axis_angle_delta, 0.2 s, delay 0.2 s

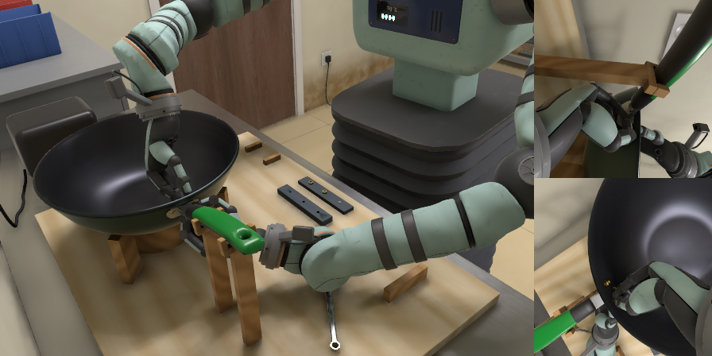R 580 -17 1017, 2 89 -46, 24 -46 -86, 0, tips 9 38 102, 18 44 104, 3 48 104. L 580 -3 1005, 12 -74 66, -86 26 45, 0, tips 15 -29 91, 16 -45 92, 5 -37 54. Base. Camera 832 484 1397, -52 -65 -56, -75 66 -7

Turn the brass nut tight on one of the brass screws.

right position: 0.0 0.2 -0.1; thumb: 0.2 -0.1 0.0; index: 0.0 0.0 0.0; middle: 0.0 0.0 0.0
left position: -0.1 0.1 0.1; rotation: -0.30 0.88 -0.37 1.4; gripper: 0.2; thumb: 0.1 0.3 0.0; index: 0.0 -0.3 0.0; middle: 0.0 0.0 0.1
base: 0.0 0.0 0.0
